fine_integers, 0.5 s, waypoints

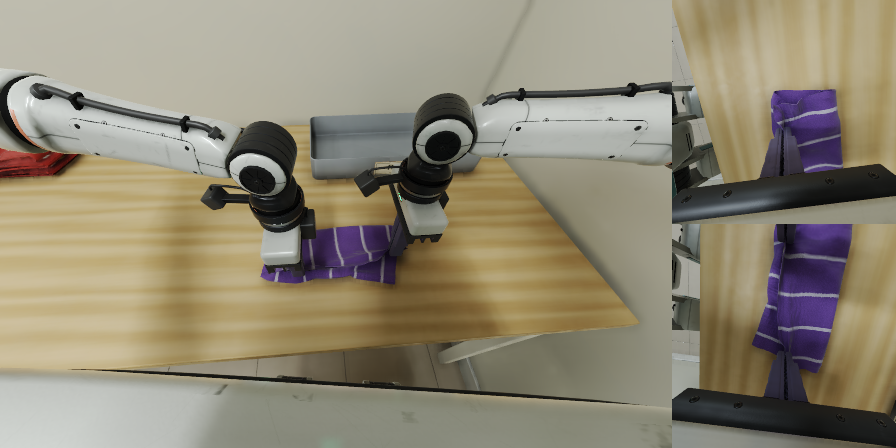R 394 -105 32, 0 0 -100, 99 13 0, 2. L 343 89 22, 0 -1 -100, 99 12 0, 2. Base. Head 3 53. Camera 144 4 434, 60 3 -80, 5 -100 0
39377,-10546,3218,-20741,-23580,74,188,34325,8896,2218,20776,23533,-94,222,0,0,0,517,9206

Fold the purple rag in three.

39359,-10589,3224,-20695,-23507,192,0,33926,8876,2618,20784,23542,-112,4622,5,1,11,529,9186
